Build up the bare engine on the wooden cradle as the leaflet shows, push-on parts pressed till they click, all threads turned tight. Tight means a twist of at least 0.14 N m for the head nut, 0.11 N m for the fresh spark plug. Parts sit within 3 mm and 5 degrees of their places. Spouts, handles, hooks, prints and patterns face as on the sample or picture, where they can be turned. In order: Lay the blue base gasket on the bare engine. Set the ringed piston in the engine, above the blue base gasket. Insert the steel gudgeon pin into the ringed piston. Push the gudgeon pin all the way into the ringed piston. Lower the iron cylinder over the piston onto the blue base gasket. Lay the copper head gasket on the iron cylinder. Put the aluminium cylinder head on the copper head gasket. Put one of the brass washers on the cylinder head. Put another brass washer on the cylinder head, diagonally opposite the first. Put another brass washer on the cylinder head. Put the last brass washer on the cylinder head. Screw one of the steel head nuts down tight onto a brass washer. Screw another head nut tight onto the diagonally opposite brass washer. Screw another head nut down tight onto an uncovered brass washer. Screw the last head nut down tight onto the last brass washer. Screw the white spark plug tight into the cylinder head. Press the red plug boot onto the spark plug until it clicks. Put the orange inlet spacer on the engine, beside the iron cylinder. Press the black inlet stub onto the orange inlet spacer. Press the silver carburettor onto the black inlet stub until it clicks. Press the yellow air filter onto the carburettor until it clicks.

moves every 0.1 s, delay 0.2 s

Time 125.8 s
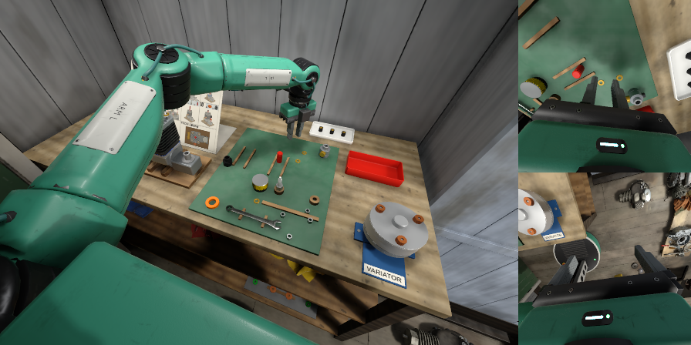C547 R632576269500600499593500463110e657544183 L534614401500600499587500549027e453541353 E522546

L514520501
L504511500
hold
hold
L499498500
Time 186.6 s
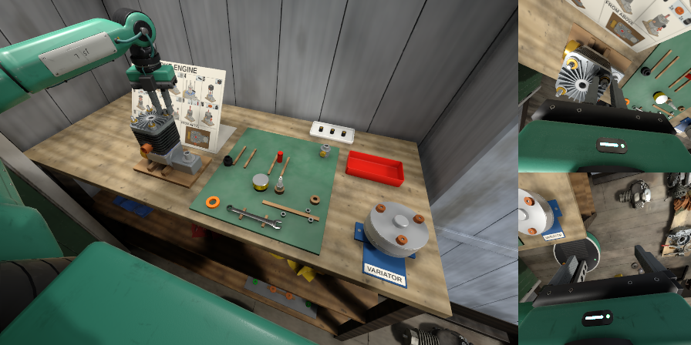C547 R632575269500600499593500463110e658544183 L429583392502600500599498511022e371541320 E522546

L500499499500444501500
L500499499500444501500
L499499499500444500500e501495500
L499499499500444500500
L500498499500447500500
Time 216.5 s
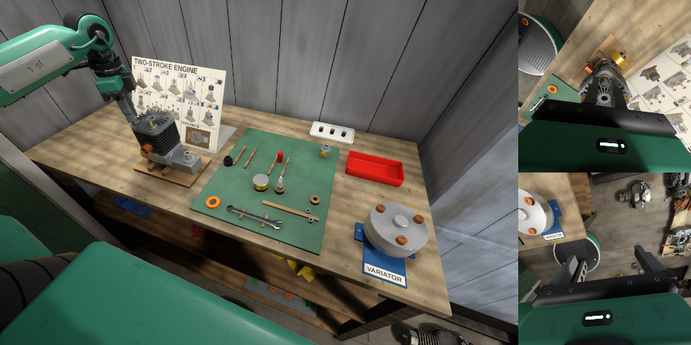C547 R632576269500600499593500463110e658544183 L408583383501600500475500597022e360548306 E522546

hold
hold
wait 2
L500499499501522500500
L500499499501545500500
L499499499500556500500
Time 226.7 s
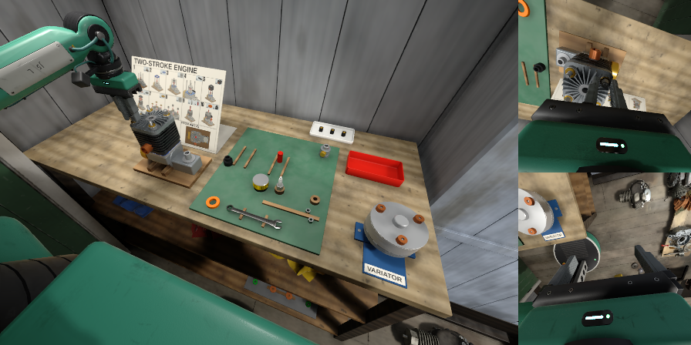C547 R632575269500600499593500463110e658544183 L408583383501600501403501524022e360549306 E522546

L500499499500444500500
L500500499500444500500
L500499499500444500500
L500499499500444500500
L499499499500444500500
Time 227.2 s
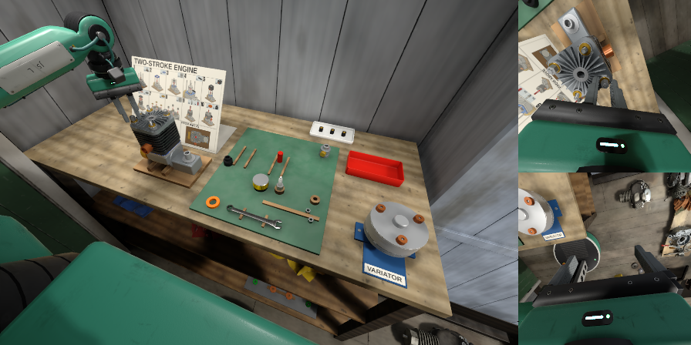C547 R632575269500600499593500463110e658544183 L408583383500600500426500432022e360548306 E522546

L499499499500444500500
L500499499501444500500e500497499
L500499498500444500500
L500498499500444500500
L500500499500443500500
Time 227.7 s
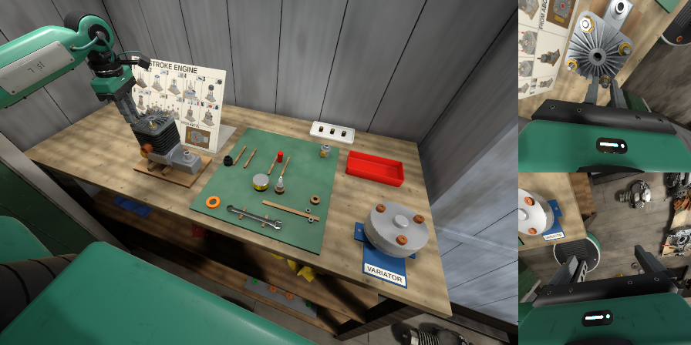C547 R632575269500600499593500463110e658544183 L408584383500600500518500402022e360548305 E522546

L500499499501443500500
L500499499501444500500
L500499499500444500500
L500499499500444500500e501495500
L500499499500444500500
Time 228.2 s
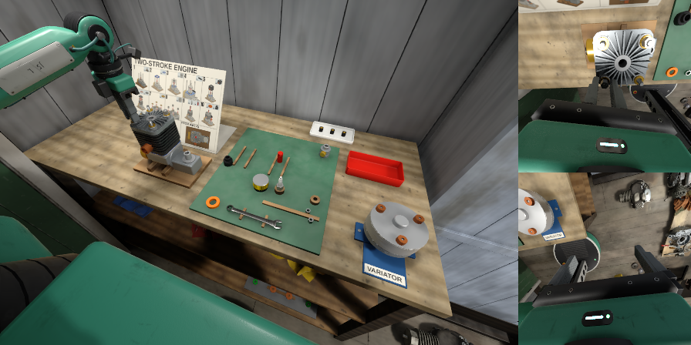C547 R632575269500600499593500463110e658544183 L408583383501600500593500463022e360549306 E522546

L500498499500444500500
L500500498500444500500
L500499499500444500500
L500499499500444500500
L500499499500444500500
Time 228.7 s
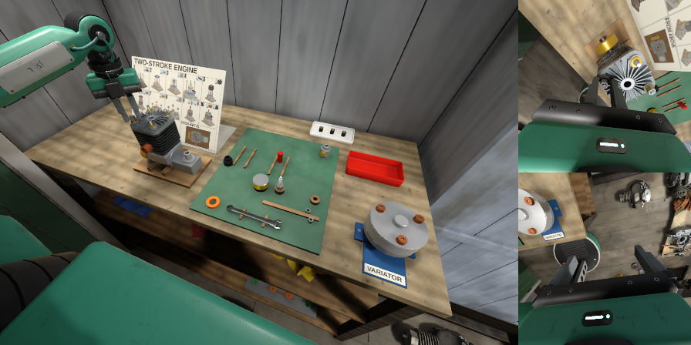C547 R632575269500600499593500463110e658544183 L408583383501600500581499558022e360548306 E522546

L500499499500444500500
L499499499500443500500e500497499
L499499499500447500500
L500498499500466500500
hold
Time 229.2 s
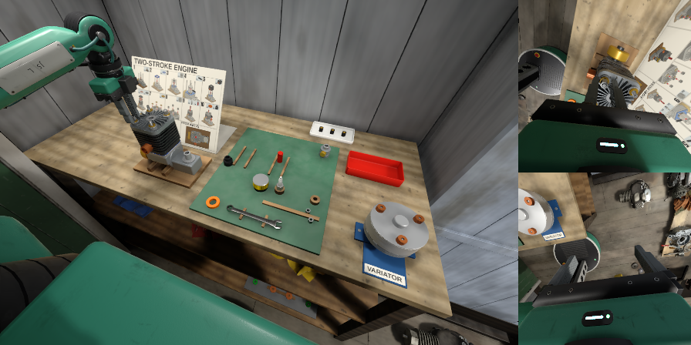C547 R632575269500600499593500463110e658544183 L408583383501600500494500600022e360548305 E522546

L500499499500498500500
L500499499500500500478
hold
hold
L500499499
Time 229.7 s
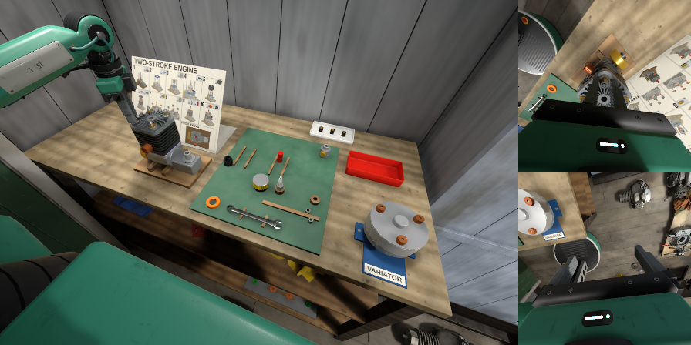C547 R632575269500600499593500463110e658544183 L408583383501600500474500597013e360548306 E522546

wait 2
L500499499501522500500
L500499499501545500500
L500499499500556500500
L500499499500556500500
L500499499500556500500
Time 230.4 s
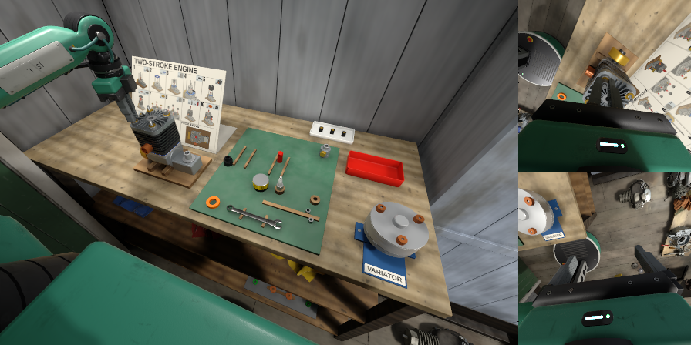C547 R632575269500600499593500463110e658544183 L408583383501600500504500600012e360548306 E522546

L500499499500556500500e501498501
L500499499500556500500
L500499499500556500500
L500499499500556500500
L500499499500556500500e501498501
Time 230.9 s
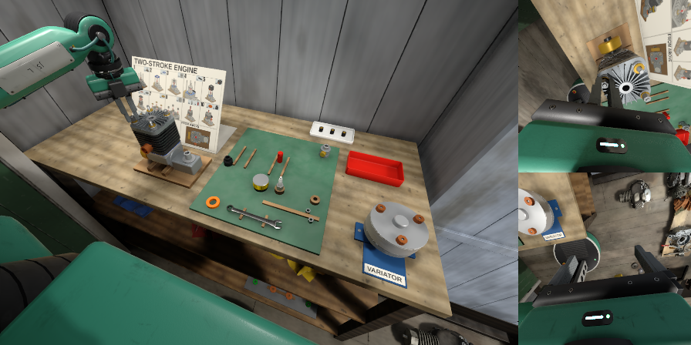C547 R632575269500600499593500463110e658544183 L408583383501600500591499541012e360548306 E522546

L500499499500556500500
L500499499500557500500
L500499499500557500500
L500499499500556500500
L500499499500556500500e501498501
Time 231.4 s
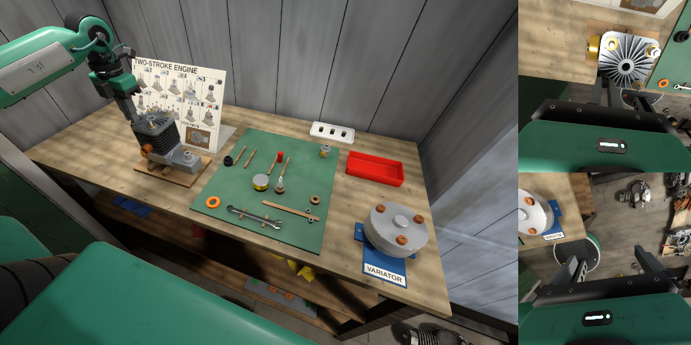C547 R632575269500600499593500463110e658544183 L408584383501600500583500445012e360549306 E522546

L500499499500556500500
L500499499500556500500
L500499499500556500500
L501499499500556500500
L501499499500556500500e501496500
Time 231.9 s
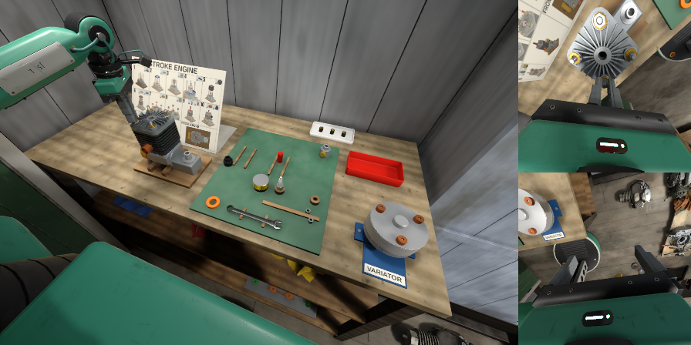C547 R632576269500600499593500463110e658544183 L408584383500600500498500400012e360549306 E522546

L500499499500556500500
L500499499500556500500
L500499499500556500500
L500499499500557500500
L500499499500557500500
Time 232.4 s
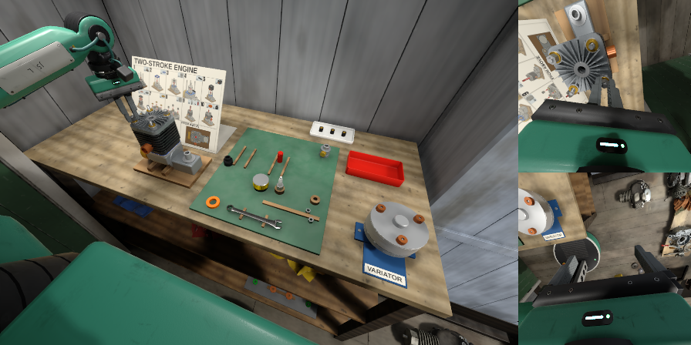C547 R632575269500600499593500463110e658544183 L408584383500600500415501448012e360548306 E522546

L500499499500553500510
L500499499500534500500
hold
L500499499
L500499499500496500500
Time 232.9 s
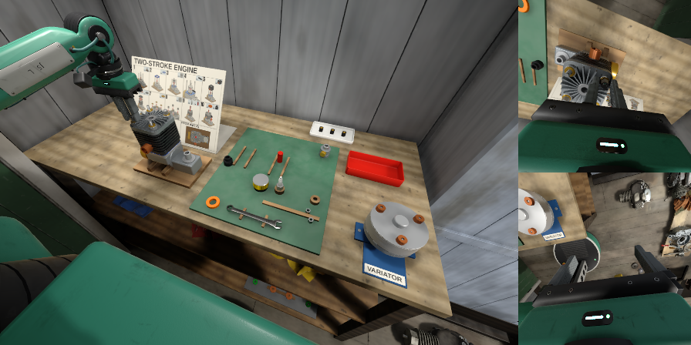C547 R632575269500600499593500463110e658544183 L408584383501600501403500526022e360549306 E522546

L500499499500478500500e501497501
L500499499500457500500
L500499499500446500500
L500499499500444500500
L500499499500444500500
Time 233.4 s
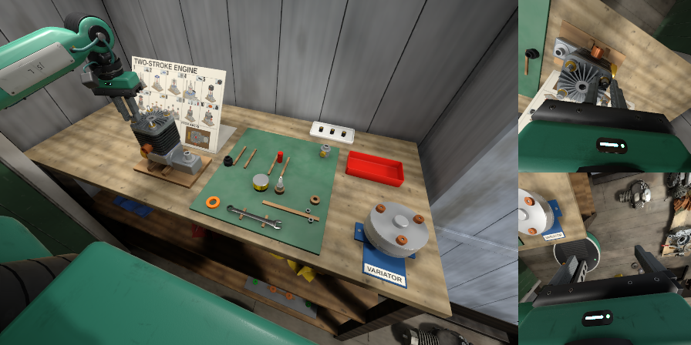C547 R632576269500600499593500463110e658544183 L408584383500600500400500496022e360549306 E522546

L500499499500444500500e500498499
L500499499500444500500
L500499499501443500500
L500500498500443500500
L500499498500444500500
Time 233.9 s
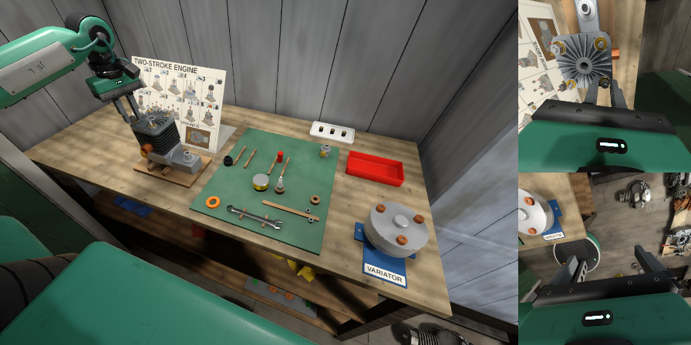C547 R632575269500600499593500463110e658544183 L408583383500600500450500414022e360548306 E522546

L500499499500444500500e500497499
L500499499501444500500
L500498499501444500500
L500499499500444500500
L500499499500444500500
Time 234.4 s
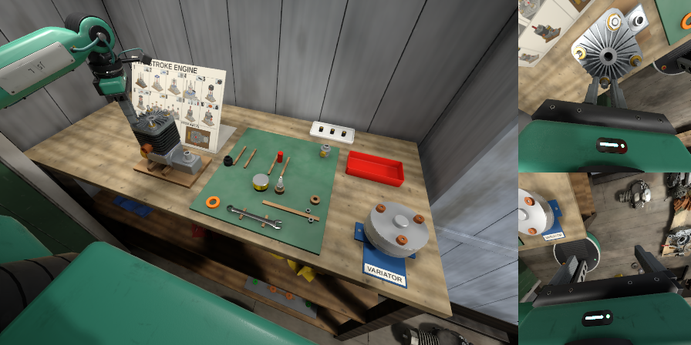C547 R632575269500600499593500463110e658544183 L408584383500600500547500411022e360548306 E522546

L500500499500444500500
L499499499500444500500e500497499
L499499499500444500500
L500498499501444500500
L500500499500444500500
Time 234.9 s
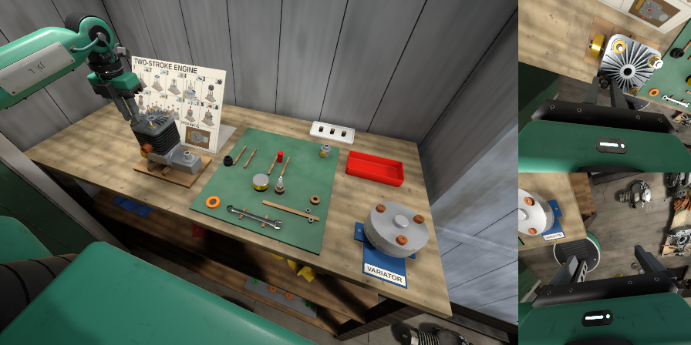C547 R632575269500600499593500463110e658544183 L408584383501600500600499502022e360548305 E522546

L500499499500444500500
L500499499500443500500
L500499499500443500500e501498501
L500499499500444500500
L500498499500444500500
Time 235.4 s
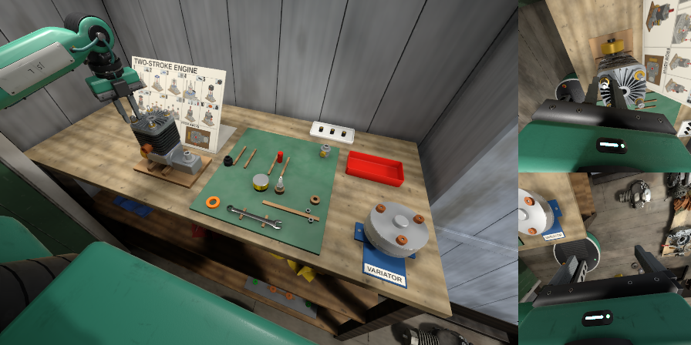C547 R632575269500600499593500463110e658544183 L408584383501600500551499586022e360548305 E522546

L500499498500448500500
L500499499500466500500
hold
L500499499
L500499499500500500478
